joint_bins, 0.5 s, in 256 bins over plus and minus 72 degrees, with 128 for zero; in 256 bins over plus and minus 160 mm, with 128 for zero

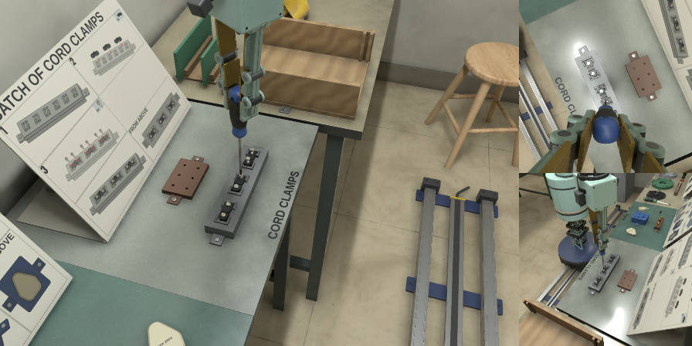R joints 46 41 90 0 49 -103, 623 -607 217, 0 0 -100, 84 -54 0, 32. Torso joints 145. Camera 394 28 726, 21 -67 -71, -96 -29 0

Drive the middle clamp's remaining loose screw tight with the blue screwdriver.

128 129 128 128 127 128 0 128
